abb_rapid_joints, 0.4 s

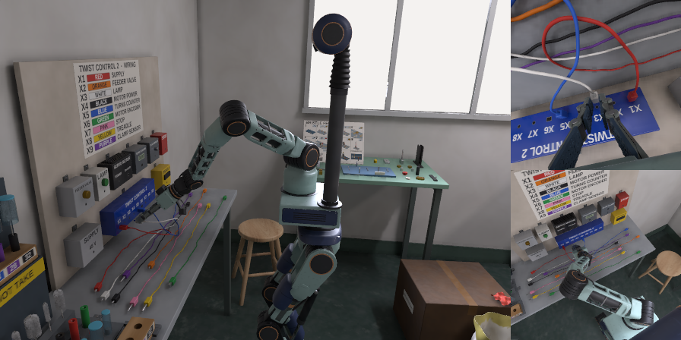R joints -50 58 -45 117 -16 -32 55, 655 85 85, 77 -1 -64, 1 100 0, 15. Torso joints 382. Base. Camera 44 1430 744, 11 -95 -30, -99 -12 2
MoveAbsJ [-49.7,57.6,-45.0,116.9,-16.2,-32.0,55.2], vmax, fine, tool0;
g_MoveTo 14.8;
Set_torso [381.6];
Set_base [0.0,0.0,0.0];

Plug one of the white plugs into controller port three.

MoveAbsJ [-48.7,57.2,-44.7,116.0,-17.1,-31.4,55.3], vmax, fine, tool0;
g_MoveTo 0.0;
